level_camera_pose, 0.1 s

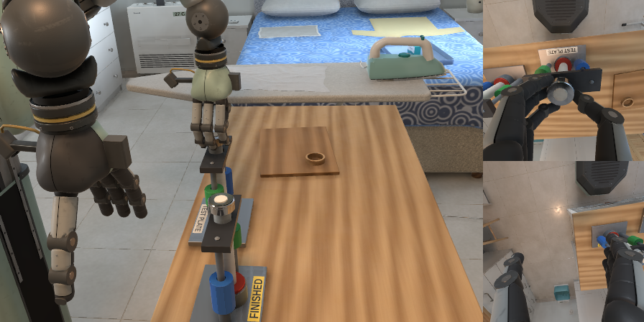R -182 333 450, 0 100 0, 19 0 98, 126, tips 0 -75 145, 23 74 147, 0 74 147, -23 74 147. L -71 420 899, 0 100 -1, 29 0 96, 32, tips 0 21 143, 23 -24 146, 0 -28 147, -23 -11 143. Base. Camera 1494, -3 47 88, 100 6 0
R454583362500600500519500598126t500500500i500500500m500500500r500500500 L482605475500600499529500596032t500500500i500500500m500500500r500500500 B500500500

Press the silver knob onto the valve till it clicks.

R455583362 L482605475501600500529500596018t500487496i500511497m500515497r500497501
